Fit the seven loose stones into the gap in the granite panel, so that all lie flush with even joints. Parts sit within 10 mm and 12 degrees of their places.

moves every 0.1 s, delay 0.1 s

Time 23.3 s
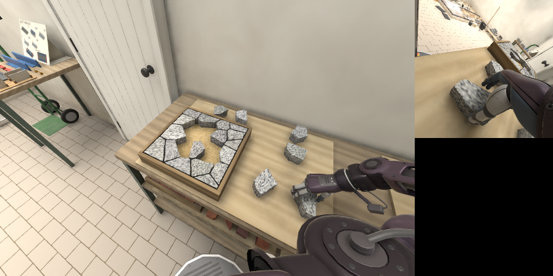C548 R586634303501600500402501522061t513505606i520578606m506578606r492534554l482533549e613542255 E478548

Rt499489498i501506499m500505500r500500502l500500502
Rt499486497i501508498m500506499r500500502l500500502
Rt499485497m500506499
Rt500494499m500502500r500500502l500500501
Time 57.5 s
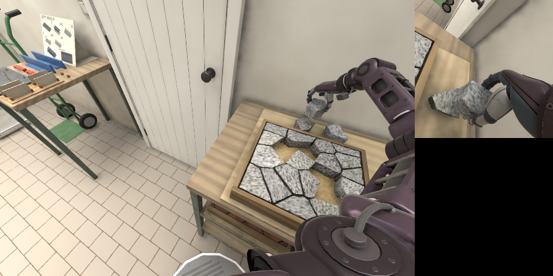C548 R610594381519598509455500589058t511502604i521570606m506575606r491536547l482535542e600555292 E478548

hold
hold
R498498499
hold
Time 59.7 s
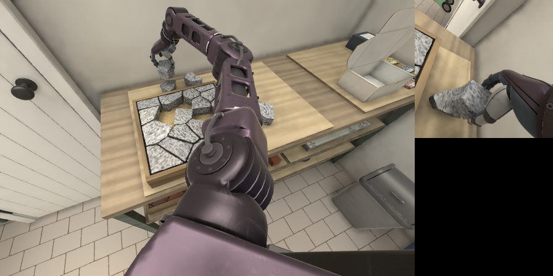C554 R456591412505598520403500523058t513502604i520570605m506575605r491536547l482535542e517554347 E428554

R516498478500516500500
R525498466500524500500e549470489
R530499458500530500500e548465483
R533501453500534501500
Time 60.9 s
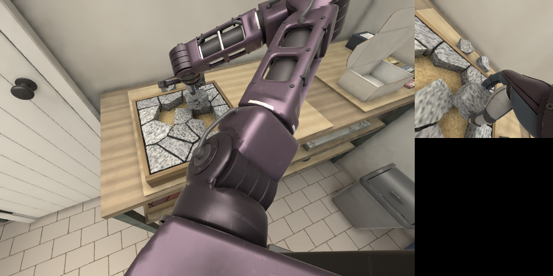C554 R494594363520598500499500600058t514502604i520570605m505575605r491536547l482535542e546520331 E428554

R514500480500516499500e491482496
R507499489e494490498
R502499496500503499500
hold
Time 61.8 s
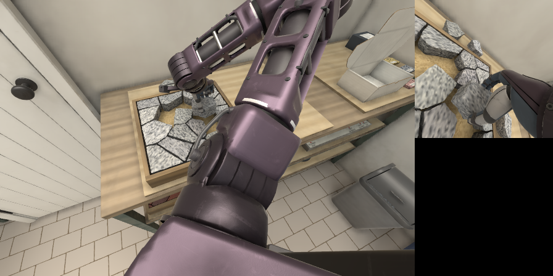C554 R498594357521598497513500599058t514502604i520570605m505575605r491536547l482535542e543515330 E428554

hold
hold
hold
R499499499
R499501499e497497500
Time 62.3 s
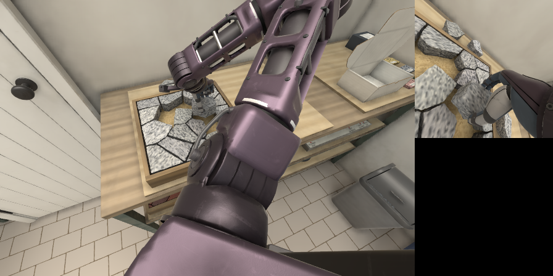C554 R498594358521598497513500599058t513502604i520570605m505575606r491536547l482535542e543515331 E428554

R499503499e494495500
R499503499e494495500
R499503499e494496500
R500503499e494495500
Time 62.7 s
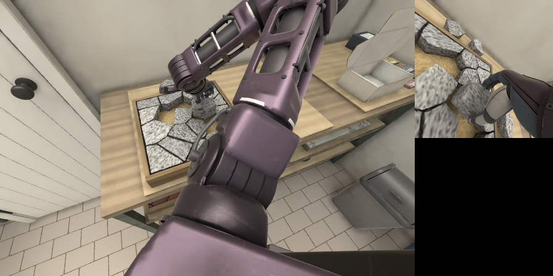C554 R498596358521598497513500599058t513502604i520570605m505575606r491536547l482535542e541514331 E428554

R499503499e494496501
R499503498e494497501
R499504498e494497501
R500504499500499501500e494497500
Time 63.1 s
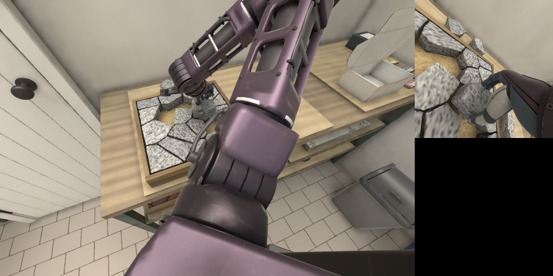C554 R498598358521598497513500599058t513502604i520570605m505575606r491536547l482535542e538512331 E428554

R500503499e493497500
R499503499500499500500e493497501
R499503499e493499502
R499503499500499500500e496501502
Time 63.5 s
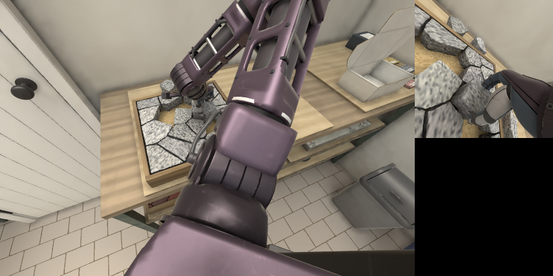C554 R498601358521598497512500599058t513502604i520570605m505575606r491536547l482535542e535511332 E428554

R499503499500498500500e498503502
R499504498e499504502
R500504498
R500503499
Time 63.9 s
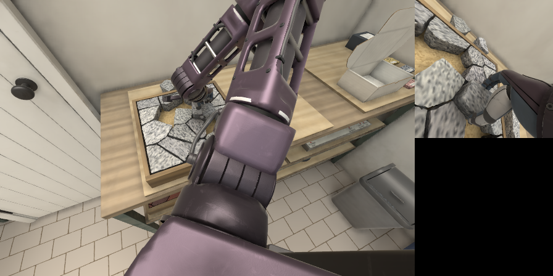C554 R498603358521598497510500599058t513502604i520570605m505575606r491536547l482535542e535512333 E428554

R499501499
R499500499
hold
hold
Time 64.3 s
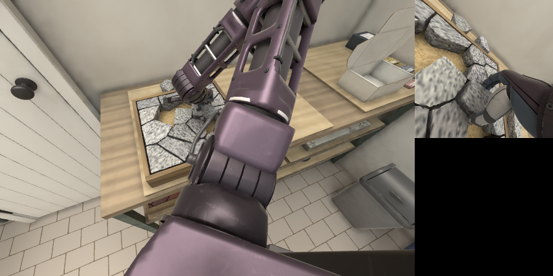C554 R498604358521598498510500599058t513502604i520570605m505575606r491536547l482535542e535513334 E428554

Rt499510500i499495500m500495500
R499498499t499500500i500500501m500499500
Rt500498500i500502500m500502500
R500498499t500496500i500504500m500504500
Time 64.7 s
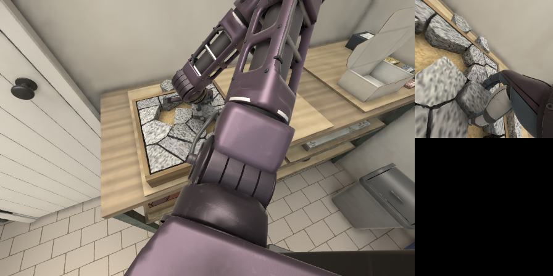C554 R498604358521598498510500599060t513500604i520571606m505575606r491536547l482535542e535513334 E428554

R500498499t500491500i500513500m500511500r500500501l500500501
R500497499t500490499i500517499m500513500r500498505l501497503
R499494499i500513498m500510499r500499504l500499504
R499491500l500499505
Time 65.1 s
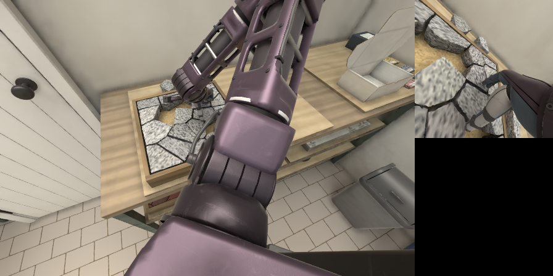C554 R498603358521598498510500599081t513491604i520585605m505587606r491534549l482534544e535512333 E428554

R497490509500498501500r500500502l500500504
R495491520500496502500l501499503
R493494530500495503500r500500502
R490497539499493503500r500500502
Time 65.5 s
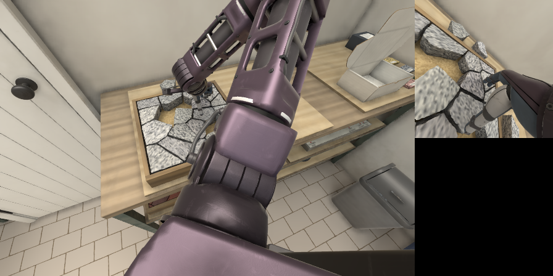C554 R496599364519598498507501600081t513489603i520589604m505590605r491534552l482533549e536510331 E428554

R489499544499492504500l500500501
R489500546500492504500r500500502
R489500547500492504500
R488499547500491505500
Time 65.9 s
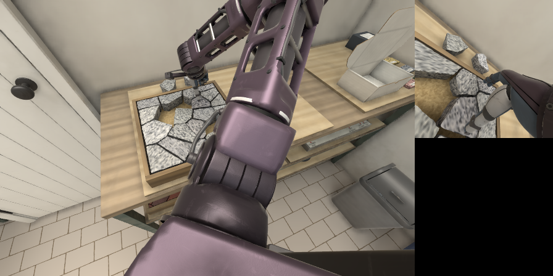C554 R491599385513599498494503600081t513489603i520589604m505590605r491534555l482533550e535515334 E428554

R488499547500491505500
R489500547501492505500
R489502547501492505500
R489505547501492505500
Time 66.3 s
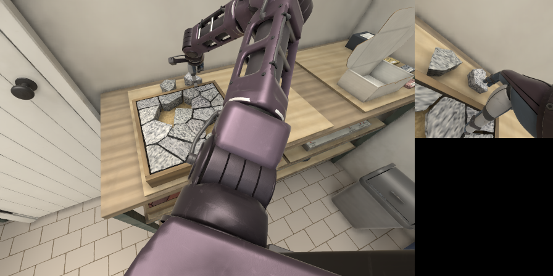C554 R486599405506600499481502598081t513489603i520589604m505590605r491534555l482533550e533525340 E428554

R489508543501492504500
R490510537501493503500
R493510527501495503500
R496508518501497502500
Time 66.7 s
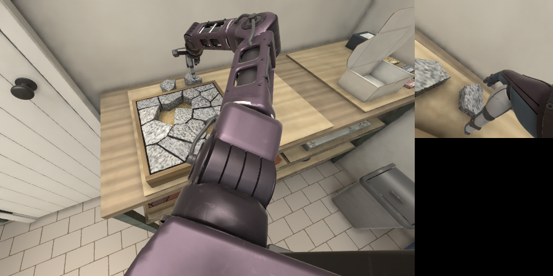C554 R483603421501600500472501596081t513489603i520589604m505590605r491534555l482533550e528543345 E428554

R498504508
hold
R499499499500500500500
hold
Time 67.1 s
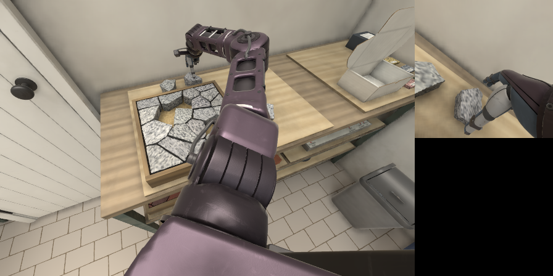C554 R482604424500600500471500596081t513489603i520589604m505590605r491534555l482533550e527549346 E428554

hold
hold
R500507498
R500514499500499500500
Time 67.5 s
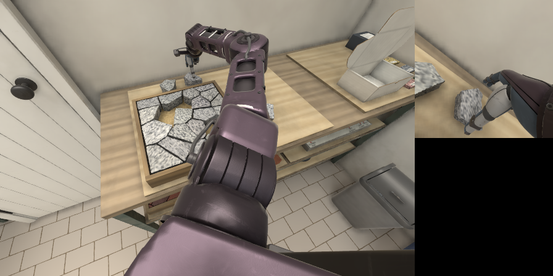C554 R482604424500600500471500596081t513489603i520589604m505590605r491534555l482533550e526549346 E428554

R500517499
R500515499
R500511498
R500506498
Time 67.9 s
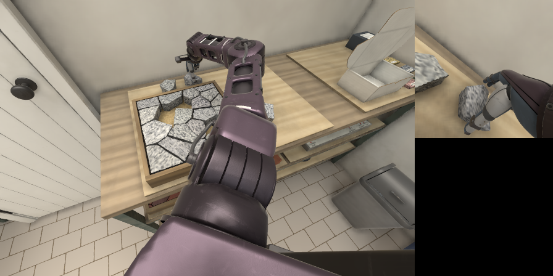C554 R482611424500600500470500595081t513489603i520589604m505590605r491534555l482533550e525553346 E428554

hold
hold
R500499499
hold
hold
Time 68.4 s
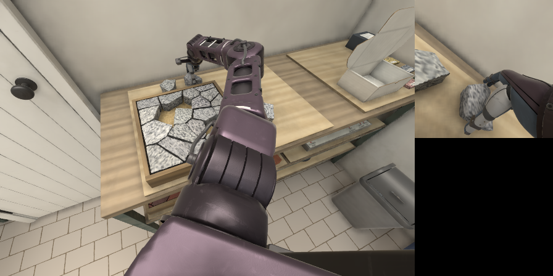C554 R482612424500600500470500595081t513489603i520589604m505590605r491534555l482533550e525554346 E428554

Rt500512501i500485501m500488500
hold
Rt500513500i500487500m500488500
Rt500500501i499502500m500488500
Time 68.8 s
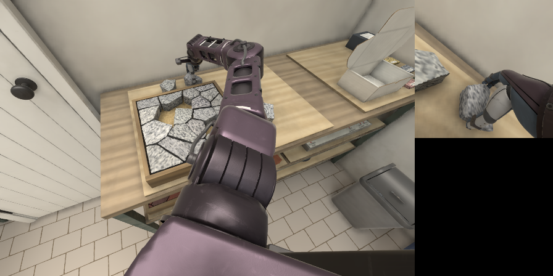C554 R482612424500600500470500595071t513497604i521581605m505578605r491534555l482533550e525554346 E428554

Rt500506501i499495501m500499500
Rt501516502i499489502m500497500r500500498l501500498
Rt501526500i499485501m500494499
Rt501525500i499485501m500491499r500500498
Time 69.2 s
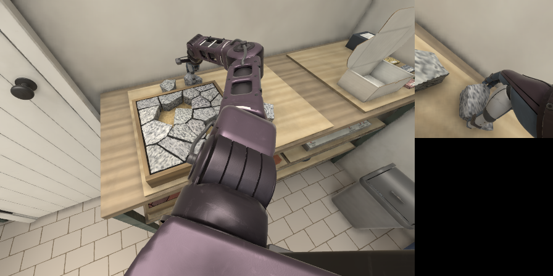C554 R482612424500600500470500595069t512498605i520582605m505578605r491534554l482533549e525554346 E428554

Ri499484501m500490499r500500498l501500498
Rt502523500r500500498
R500495498r500500498l500500498
R500488498
R500478498r500500498l500500498
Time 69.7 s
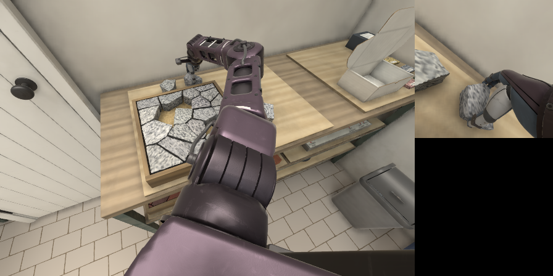C554 R482612424500600500470500595069t512498605i520581605m505577605r492534551l483533547e525553346 E428554

R500469498
R500463498
R500461498r500501498l500501498
R500462498
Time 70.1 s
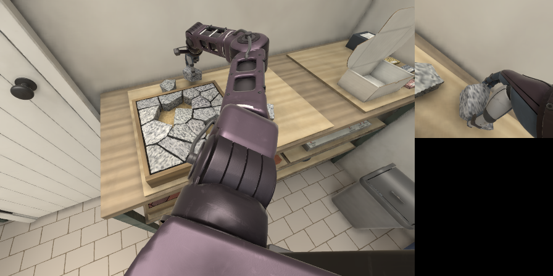C554 R482599424500600500470500595069t512498605i520581605m505577605r492534550l482533545e527547346 E428554

R500462498
R500464498
R500468497r500501499l500501499e498500499
R501471497
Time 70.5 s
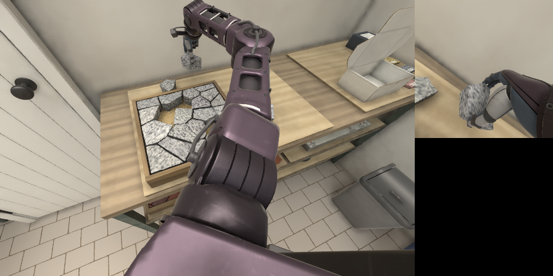C554 R482586424500600500470500595069t512498605i520581605m505577605r492535548l482534543e527546345 E428554

R502472498
R501473497
R499476497
R499481497e482510502
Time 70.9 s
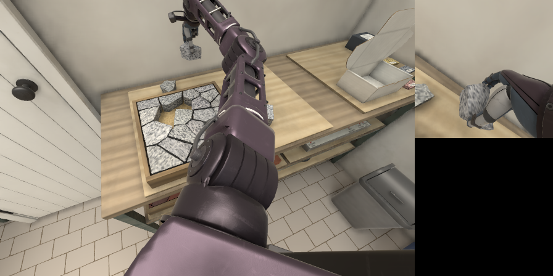C554 R482574424500600500470500595069t512498605i520581605m505577605r492536547l482535543e521552347 E428554

R499489497e514443493
R500495497e521438492
Re525435491
Re525436491
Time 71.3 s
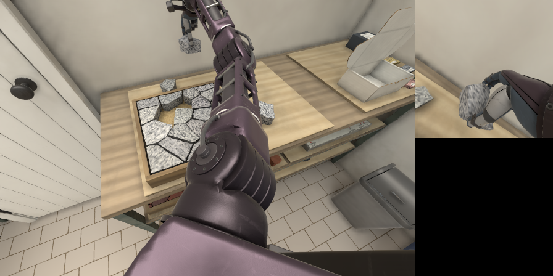C554 R482570424500600500470500595069t512498605i520581605m505577605r492536547l482535543e519553347 E428554

R500496497e525436491
Re525436492
Re525436492
Re525436492
hold
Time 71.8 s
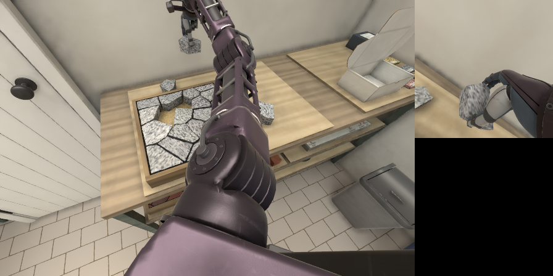C554 R482570424500600500470500595069t512498605i520581605m505577605r492536547l482535543e519553347 E428554

hold
B501501498
B507508489
B518518474
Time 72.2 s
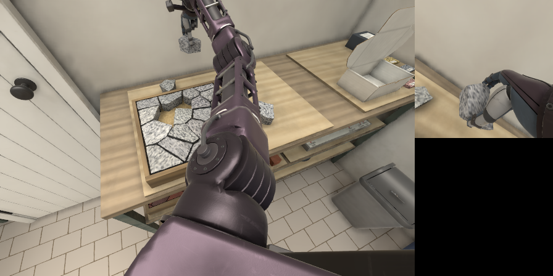C554 R482570424500600500470500595069t512498605i520581605m505577605r492536547l482535543e517553346 E428554

B528528460
B535535450
B539539445
B538538447
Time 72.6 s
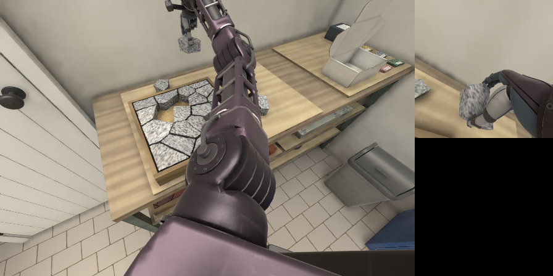C554 R482570424500600500470500595069t512498605i520581605m505577605r492536547l482535543e518553347 E428554

B532532454
B524524465
B514514480
hold
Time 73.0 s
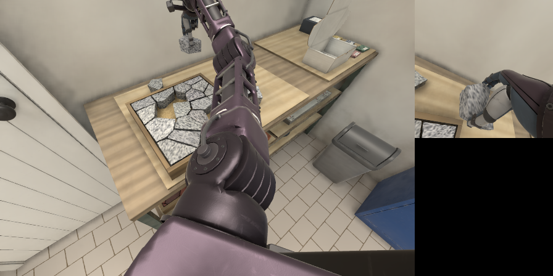C554 R483570424500600500470500595069t512498605i520581605m505577605r492536547l482535543e519553348 E428554

hold
hold
hold
hold
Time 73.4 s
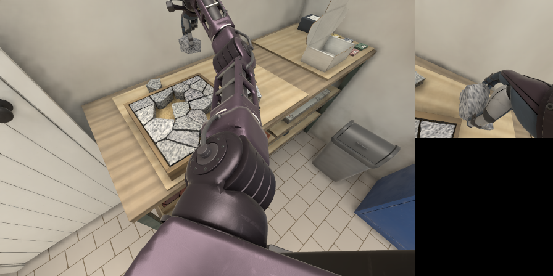C554 R482570424500600500470500595069t512498605i520581605m505577605r492536547l482535543e518553347 E428554

hold
hold
R501499498
hold
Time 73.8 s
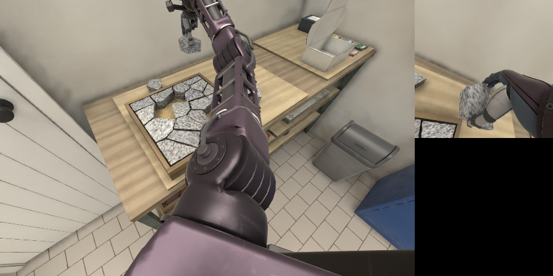C554 R482570424500600500470500595069t512498605i520581605m505577605r492536547l482535543e518553347 E428554

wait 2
R500502498e498504500
R500509498e498512500
R500518497e498520500
R501524497e502523500
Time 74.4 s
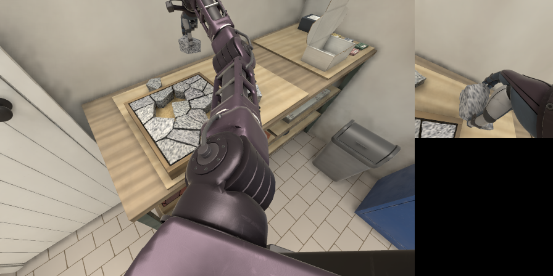C554 R482570424500600500470500595069t512498605i520581605m505577605r492536547l482535543e518554347 E428554

R501525497e504522499
R501520497e501520500
R501516497e500517501
R500516497e499518500
